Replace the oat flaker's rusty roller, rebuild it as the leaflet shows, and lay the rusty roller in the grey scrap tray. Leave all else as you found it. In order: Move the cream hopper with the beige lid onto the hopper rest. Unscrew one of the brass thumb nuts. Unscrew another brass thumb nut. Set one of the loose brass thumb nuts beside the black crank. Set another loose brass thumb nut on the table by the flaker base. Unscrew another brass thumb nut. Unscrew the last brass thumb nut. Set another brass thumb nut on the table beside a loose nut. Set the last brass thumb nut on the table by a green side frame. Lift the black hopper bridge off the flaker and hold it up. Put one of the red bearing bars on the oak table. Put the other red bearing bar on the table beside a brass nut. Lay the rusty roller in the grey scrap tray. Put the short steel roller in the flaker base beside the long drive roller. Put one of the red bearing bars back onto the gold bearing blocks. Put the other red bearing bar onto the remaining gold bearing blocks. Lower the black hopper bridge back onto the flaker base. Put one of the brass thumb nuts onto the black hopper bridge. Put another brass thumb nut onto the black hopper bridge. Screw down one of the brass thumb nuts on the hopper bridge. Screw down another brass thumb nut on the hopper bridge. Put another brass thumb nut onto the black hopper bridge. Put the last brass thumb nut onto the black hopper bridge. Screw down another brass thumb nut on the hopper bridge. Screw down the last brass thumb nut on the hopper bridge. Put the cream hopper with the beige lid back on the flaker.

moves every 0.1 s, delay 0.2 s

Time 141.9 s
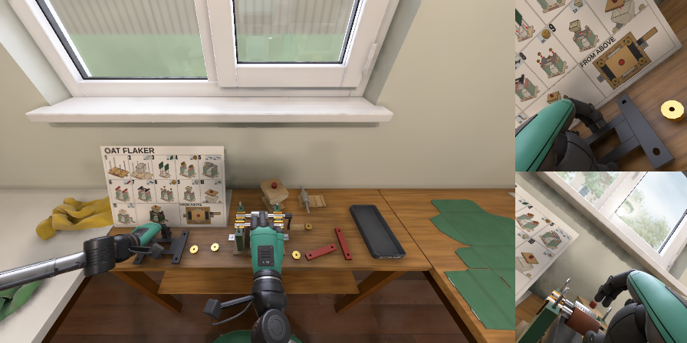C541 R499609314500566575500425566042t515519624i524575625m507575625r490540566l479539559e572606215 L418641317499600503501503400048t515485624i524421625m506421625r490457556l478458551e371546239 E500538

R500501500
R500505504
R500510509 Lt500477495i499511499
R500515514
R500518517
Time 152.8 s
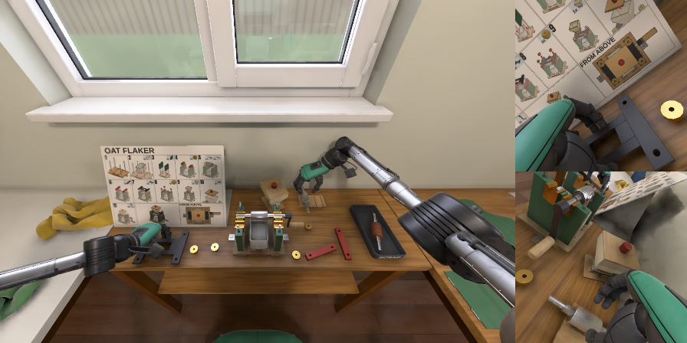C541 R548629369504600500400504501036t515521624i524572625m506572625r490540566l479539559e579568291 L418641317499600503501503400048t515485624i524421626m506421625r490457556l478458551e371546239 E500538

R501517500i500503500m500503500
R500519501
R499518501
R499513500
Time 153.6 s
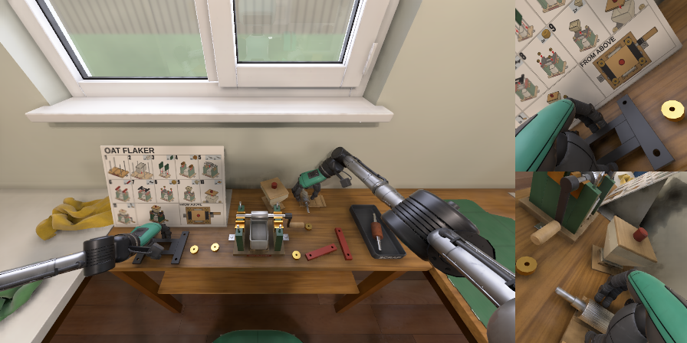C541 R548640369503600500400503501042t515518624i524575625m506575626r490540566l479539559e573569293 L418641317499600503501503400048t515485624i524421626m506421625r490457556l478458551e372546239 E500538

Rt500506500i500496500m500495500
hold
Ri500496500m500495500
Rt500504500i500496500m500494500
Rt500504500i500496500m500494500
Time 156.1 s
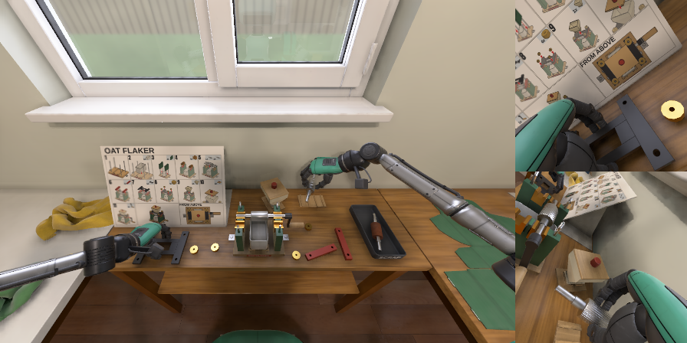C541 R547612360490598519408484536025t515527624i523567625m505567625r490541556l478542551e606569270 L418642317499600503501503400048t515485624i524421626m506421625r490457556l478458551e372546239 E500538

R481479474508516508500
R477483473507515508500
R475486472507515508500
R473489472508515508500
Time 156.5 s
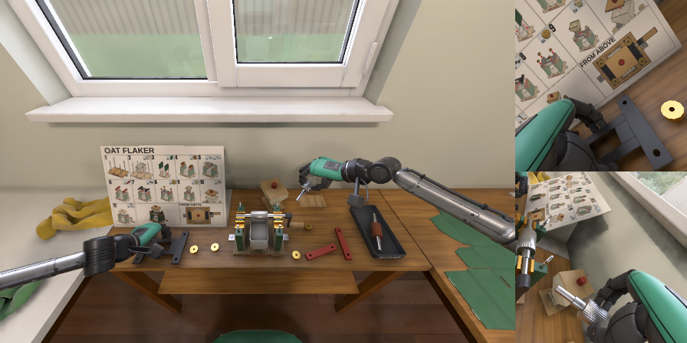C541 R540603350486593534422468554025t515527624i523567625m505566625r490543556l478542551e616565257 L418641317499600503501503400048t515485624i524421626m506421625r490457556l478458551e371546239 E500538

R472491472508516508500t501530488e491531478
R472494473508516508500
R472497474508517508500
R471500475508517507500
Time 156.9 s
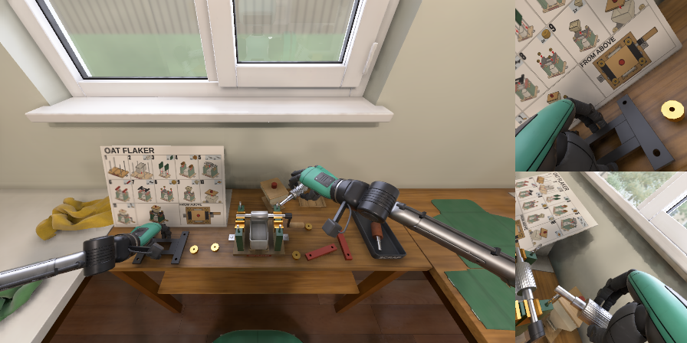C541 R528598339484587547440453565025t515527624i523567625m505566625r490543556l478542551e617570247 L418641317499600503501503400048t515485624i524421626m506421625r490457556l478458551e371546239 E500538

R471502476508517507500
R469505477508517507500
R468509478508517507500
R468513481508517507500
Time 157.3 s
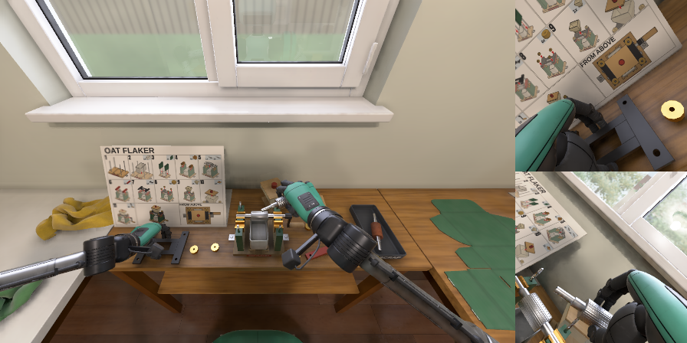C541 R517598329487578561463439570025t514527624i523567625m505566625r490543556l478542551e601592235 L418641317499600503501503400048t515485624i524421626m506421625r490457556l478458551e371546239 E500538

R469517484508516507500e438518459
R471523490508516507500e449510474 Lt503477495m499511497
R475525495507514507500e462506489
R486521498505509504500
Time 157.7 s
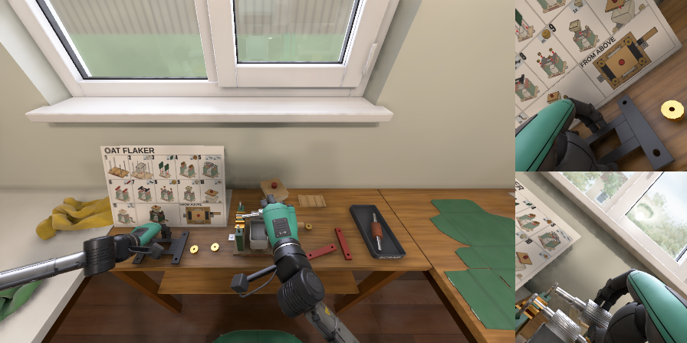C541 R504604323495570571489429569025t514527624i523566625m505566625r490543556l478542551e575606216 L418641318499600503501503400048t515485624i524421626m506421625r490457556l478458551e372547239 E500538

R496516500
R500508500
R501502499
hold
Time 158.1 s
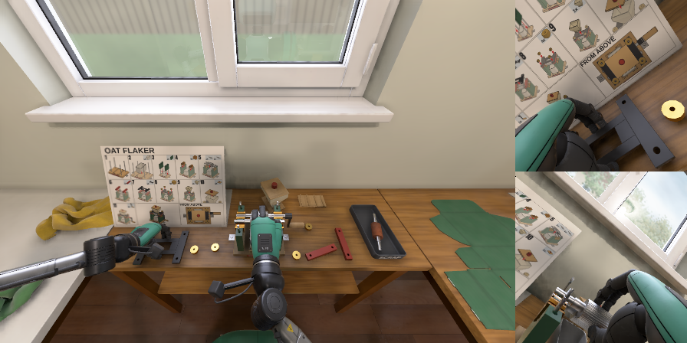C541 R499612322500566576500424566025t514526624i523566625m505566625r490543556l478542551e565607213 L418642317499600503501503400048t516485624i523421626m505422625r490457556l478458551e372546239 E500538

hold
Lt500477496m500511498
hold
hold
hold
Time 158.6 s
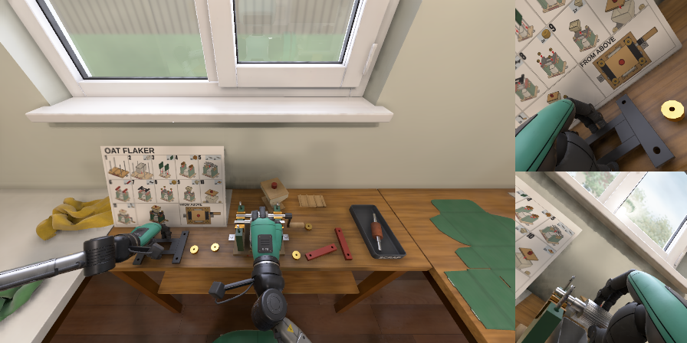C541 R499613322500566575499425566025t514526624i523566625m505566625r490543556l478542551e565607213 L418642317499600503501503400048t516485624i523421626m505422625r490457556l478458551e372547239 E500538

R500499500500499501500
R499500501500497502500
R500502501
R501504500
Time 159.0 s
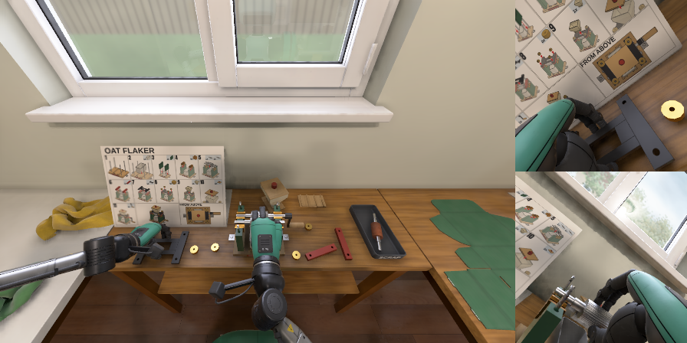C541 R499613322498566575499425566025t514526624i523566625m505566625r490543556l478542551e566607214 L418642317499600503501503400048t515485624i523421626m505421626r490457556l478458551e372546239 E500538

R500505500t501531488i499487496
R500505499
R500504499
R500504499
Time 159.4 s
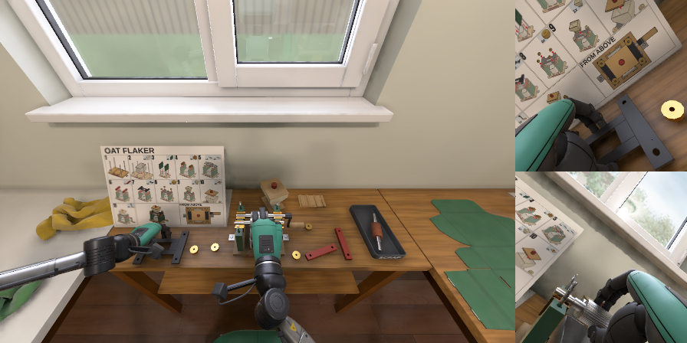C541 R499615323497566575499425566025t514526624i523566625m505566625r490543556l478542551e566607214 L418642317499600503501503400048t515485624i523421626m505421626r490457556l478458551e372546239 E500538

R500504500
hold
hold
hold
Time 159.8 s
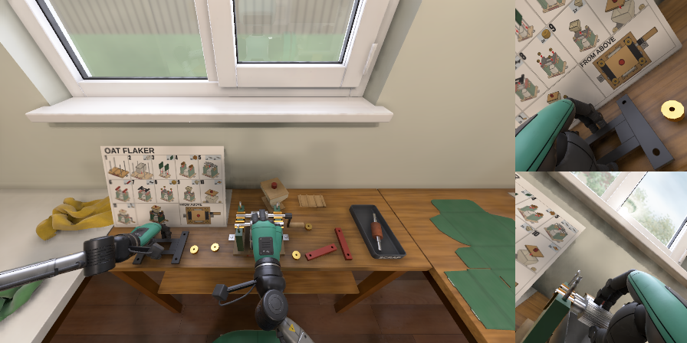C541 R499617323496566575499424566025t513526624i523566625m505566625r490543556l478542551e567607214 L418642317499600503501503400048t515485624i523421626m505421626r490457556l478458551e372546239 E500538

R500500500t501522493i499491497m500488495
R500499500t500507499i500497500m500496499
Rt500499500i500501500m500501500
R500497499500499500500t500499500i500502500m500502500
R500493494t500499500i500502500m500502500
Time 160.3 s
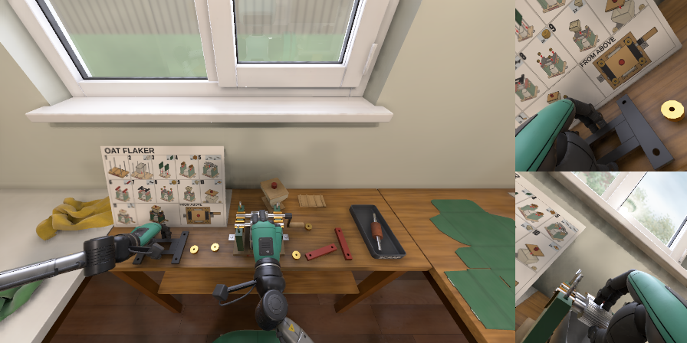C541 R499617323496566575499425566026t513525624i523566625m505566625r490543556l478542551e567607214 L418642317499600503501503400048t515485624i523421626m505421626r490457556l478458551e372547239 E500538

R501488489t500499499i500503500m500503500
R501482484t500495499i500505500m500505500r500499502l500499501
R501479483499500499500t501496500r500498504l500499504
R504479497492499498500t501498500m501503500r500499503l500499503
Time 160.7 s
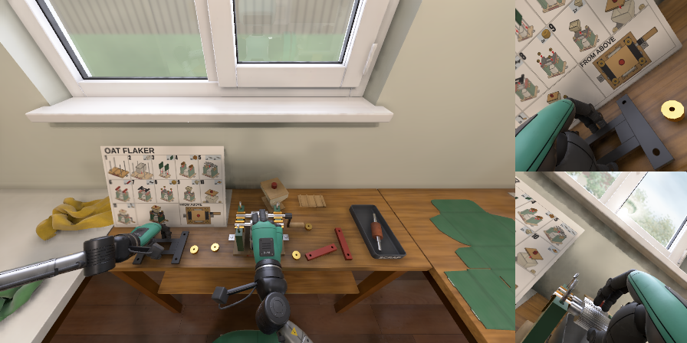C541 R499614320496565575499424566030t513523624i523568625m505568625r490543556l478542551e568607212 L418642317499600503501503400048t515485624i523421626m505421626r490457556l478458551e372547239 E500538

R507481513485497498500i501501500r500499506l501499505e491505511
R511483521482495498500t501501500
R516485521482495497500t501501500r500500504l500500503
R520488518482495497500r500500502l500500502 Lt500477495
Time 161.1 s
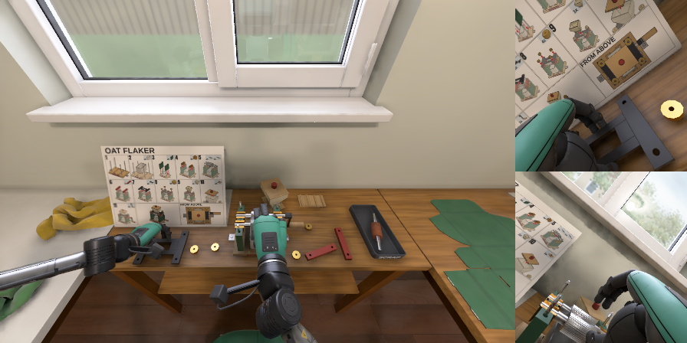C541 R501606319496574568496432573038t514520624i523573625m506573625r490541560l478540555e566607212 L418641318499600503501503400048t515485624i523421626m505421626r490457556l478458551e372547239 E500538

R522491515481495497500r500500502
R523493512481494497500l501500501
R524495511481495497500l501500501
R525498510481495497500r500499501
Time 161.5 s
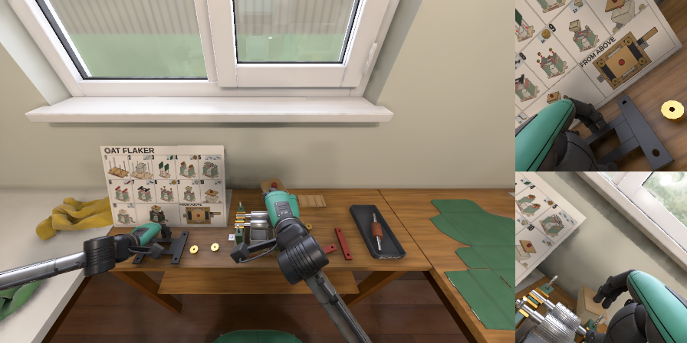C541 R509602326495589545488454588038t515520624i524573625m506573625r490541564l478540558e565609226 L418641317499600503501503400048t514485624i523421626m505421626r490457556l478458551e372546239 E500538

R526500509481495497500l500499501
R526502508481495497500
R527504506483496497500e514491530
R533509502488497498500e528491514
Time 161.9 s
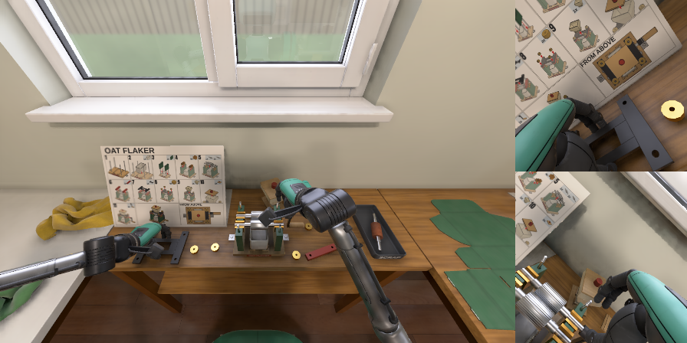C541 R519602329497598519479481596037t515520624i524573625m506573625r490540566l479539559e566608240 L418642317499600503501503400048t513485624i523421626m505421626r490457556l478458551e372546239 E500538

R541515499493499499500l501500500e531494492
R543523492
R541530485
R533537479 Lt503478496m500512497
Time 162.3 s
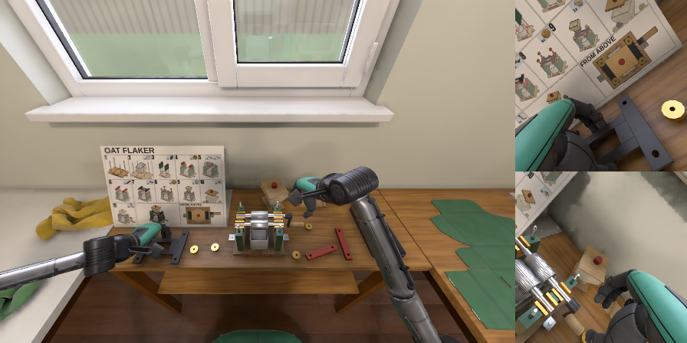C541 R533606330500600500474500596037t515520624i524573625m506573625r490540566l478539560e575605245 L418642317499600503501503400048t513485624i523421626m505421626r490457556l478458551e372546238 E500538

R525541475
R516541473
R509538474
R504528483
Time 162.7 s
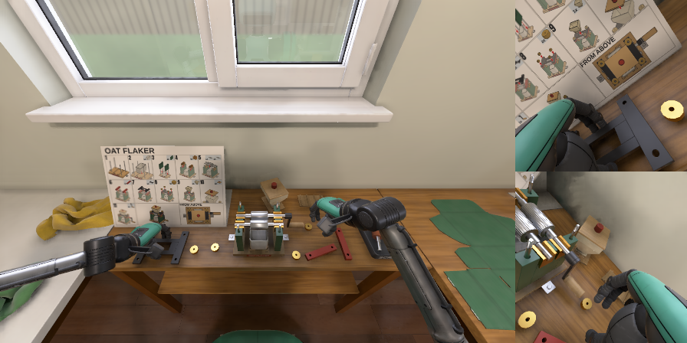C541 R548621322500600500474500597037t515520624i524573625m506573625r490540566l479539560e583604226 L418642317499600503501503400048t514485624i524421626m506421626r490457556l478458551e371547239 E500538

R501518493
R500509499
hold
hold
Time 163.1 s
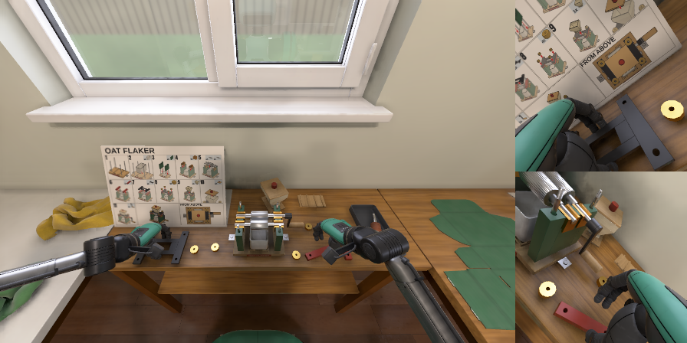C541 R550633315500600500474500597037t515520624i524573625m506573625r490540566l479539560e584602213 L418642318499600503501503400048t515485624i524421626m506421626r490457556l478458551e372547239 E500538

hold
R501508499500497500500
R503517498500495500500
R503520498
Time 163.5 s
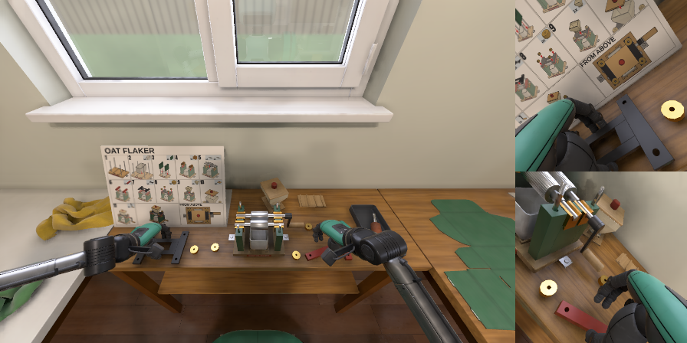C541 R550634315500600500474500596037t515520624i524573625m506573625r490540566l479539560e584602213 L418642318499600503501503400048t515485624i524421626m506421626r490457556l478458551e372547239 E500538

R501518499
R500511500
hold
hold
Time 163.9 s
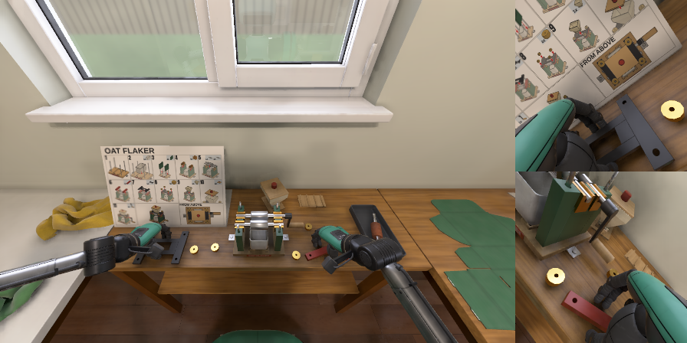C541 R551643314500600500470501595037t515520624i524573625m506573625r490540566l479539560e585601211 L418642317499600503501503400048t515485624i524421626m506421626r490457556l478458551e371547239 E500538

hold
Rt500504500i500496500m500495500
hold
Rt500504500i500496500m500495500
Rt500503500i500496500m500495500
Rt500503500i500496500m500495500
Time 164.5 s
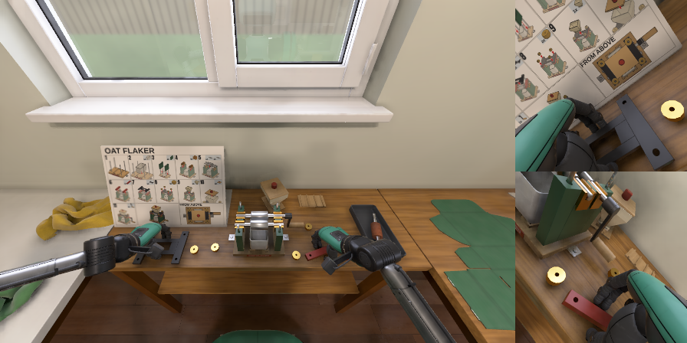C541 R551643314500600500470500595032t515523624i524570625m506569625r490540566l479539560e584601211 L418642317499600503501503400048t515485624i524421626m506421626r490457556l478458551e372547239 E500538

Rt500503500i500496500m500495500
Rt500504500i500496500m500494500
Rt500504500i500496500m500495499
Rt500504500i500496500m500494499
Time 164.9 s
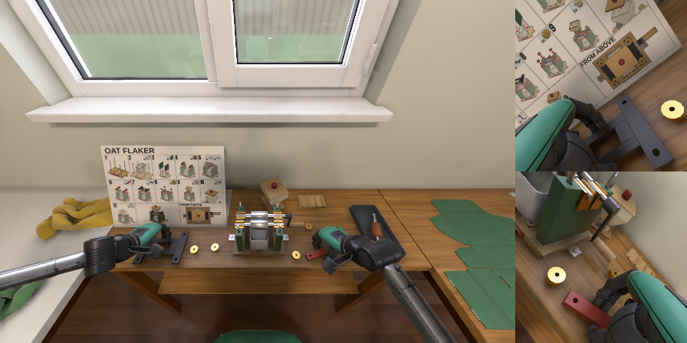C541 R551643314500600500470500595023t515526624i524565625m506564626r490540566l479539560e584601211 L418642317499600503501503400048t515485624i524421626m506421626r490457556l478458551e372547239 E500538

Rt500499500i500496500m500500499
R500500500i500496500
Rt500505499i499499500m500497499
Rt501517495i499495498m500492497r500501498l500500498
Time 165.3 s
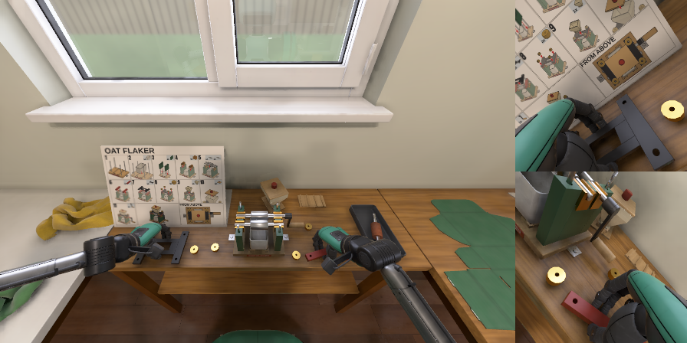C541 R551643314500600500470500595018t515528625i524561625m506560626r490540566l479539560e584601211 L418642317499600503501503400048t515485624i524421626m506421626r490457556l478458551e372547239 E500538

Rt502527491i498491496m499488495r500500497
R500494500t503528490i498488495m499487494l501500497
R500482500r500500497
R498470501500496500500t503526491r500500497l501501497e506499507
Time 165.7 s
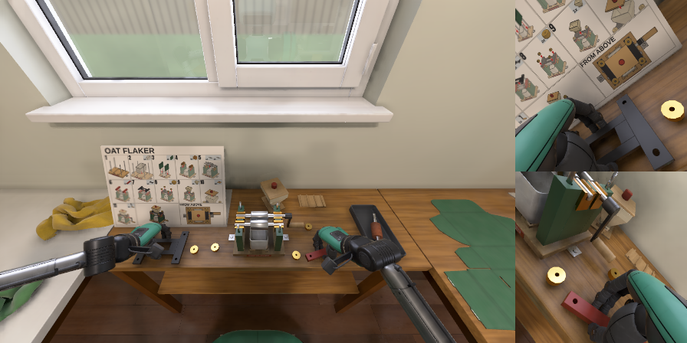C541 R551643314500600500470500595015t515530624i524560625m506560625r490540564l479539558e585601211 L418642317499600503501503400048t515485624i524421626m506421626r490457556l478458551e372547239 E500538

R495463501500489500500m499486494e512498515
R489459503500484501500r500500497l500500498
R482458504500481501500l500500498
R475458506500480500500
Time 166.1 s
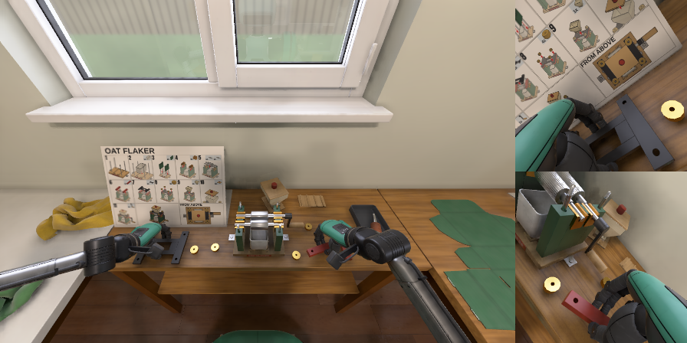C541 R550632314500600500463500593014t515530624i524560625m506559625r490540561l479540555e587600214 L418642318499600503501503400048t515485624i524421626m506421626r490457556l478458551e372547239 E500538

R470461507499480500500t502526490r500501498l500501498
R467464507499481500500
R464467508500481501500
R461470508500480501500r500501498l500501499e485499549
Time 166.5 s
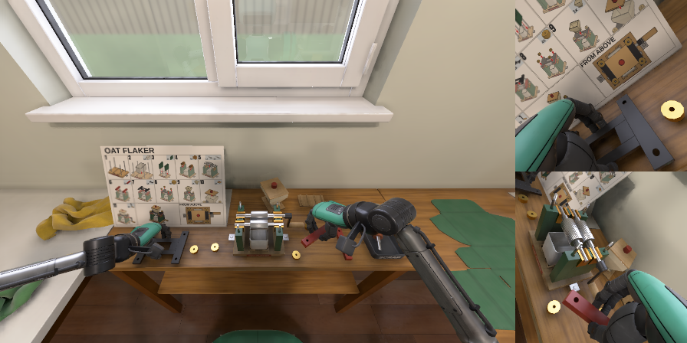C541 R540615316500600500439500579014t516530624i524560625m505559625r490540559l479540553e592599230 L418641317499600503501503400048t515485624i524421626m506421626r490457556l478458551e371546239 E500538

R459473508499480501500e479498549
R458475509500481501500
R457477509500481501500t501526490m500487493r500502499
R456480509500481501500
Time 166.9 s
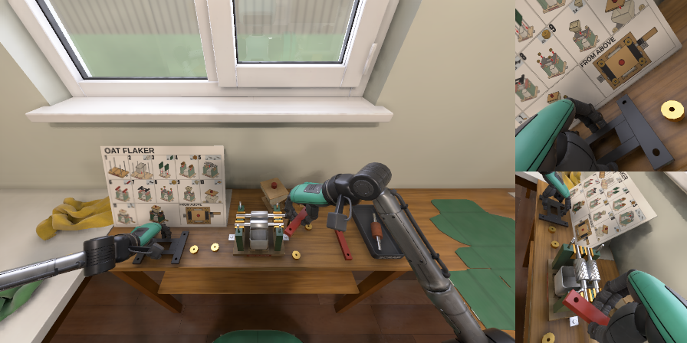C541 R524602319500600500419500558014t516530624i524560625m505559625r490541557l478541551e587599251 L418641317499600503501503400048t515485624i524421626m506421626r490457556l478458551e371546239 E500538

R455483509500481501500 Lt501477495
R454487510500481501500
R453492510500481501500
R456503509500481501500e477485525
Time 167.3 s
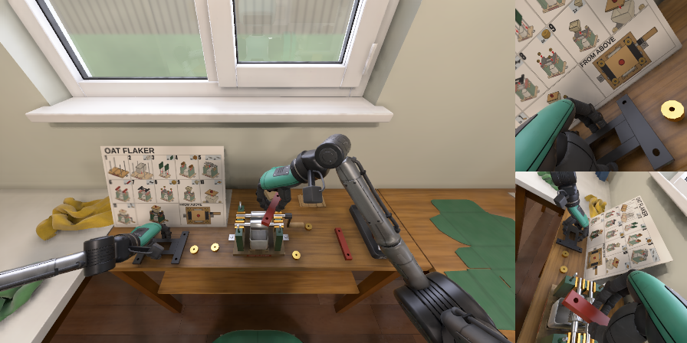C541 R505594323500600500406500533014t515530624i524560625m506559625r490543556l478541551e575595269 L418642317499600503501503400048t515485624i524421626m506421626r490457556l478458551e372547239 E500538

R463517507500482501500e486487518
R476524505501486501500e497491510
R490523502e505497502
R499516501e507501497
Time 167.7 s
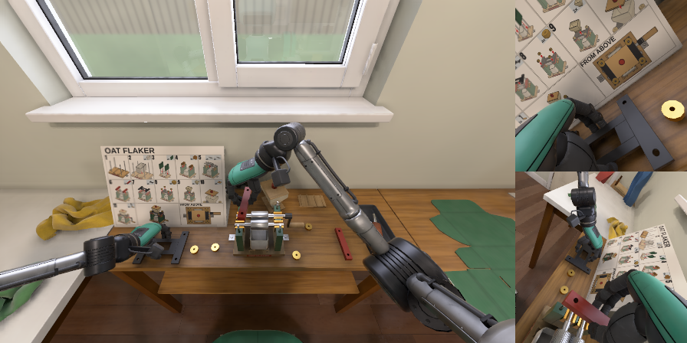C541 R487595327501600499400501505014t515530624i524560625m506559625r490543556l478541551e565588281 L418642317499600503501503400048t514485624i524421626m506421626r490457556l478458551e372547239 E500538

hold
hold
hold
hold
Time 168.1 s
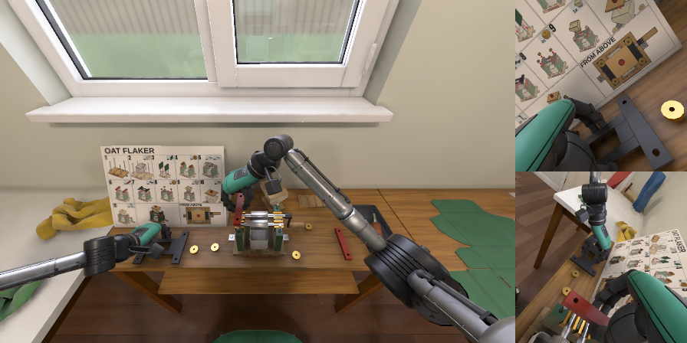C541 R484602327500600500400500499014t515530624i524560625m506559625r490543556l478541551e566587281 L418642317499600503501503400048t514485624i524421626m506421626r490457556l478458551e371547239 E500538

hold
hold
R500502499500499500500
R499505499501498500500
R499506500501498500500
